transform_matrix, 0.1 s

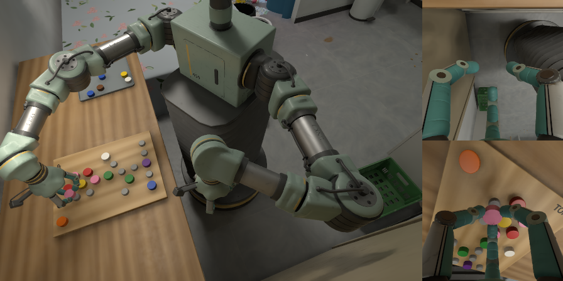R 658 -121 855, 0 0 -100, -48 -88 0, 26, tips 0 -21 146, 18 10 146, -18 10 146. L 366 260 913, 0 0 -100, 2 -100 0, 48, tips 0 32 146, 28 -16 147, -27 -16 147. Base. Camera 521 420 1574, -37 -37 -85, -66 75 -4
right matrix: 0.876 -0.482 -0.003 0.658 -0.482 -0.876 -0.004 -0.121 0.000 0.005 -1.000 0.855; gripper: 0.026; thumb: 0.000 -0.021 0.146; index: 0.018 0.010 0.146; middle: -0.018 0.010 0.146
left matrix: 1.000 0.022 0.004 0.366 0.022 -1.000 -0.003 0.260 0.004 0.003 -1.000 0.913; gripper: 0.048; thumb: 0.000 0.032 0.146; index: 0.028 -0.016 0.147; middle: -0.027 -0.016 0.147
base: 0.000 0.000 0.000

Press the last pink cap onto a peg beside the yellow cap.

right matrix: 0.876 -0.483 -0.002 0.658 -0.483 -0.876 -0.005 -0.123 0.000 0.005 -1.000 0.854; gripper: 0.011; thumb: 0.000 -0.012 0.142; index: 0.007 0.004 0.140; middle: -0.007 0.003 0.140
left matrix: 1.000 0.023 0.003 0.366 0.023 -1.000 -0.003 0.259 0.003 0.003 -1.000 0.913; thumb: 0.000 0.033 0.146; index: 0.028 -0.016 0.146; middle: -0.028 -0.016 0.146
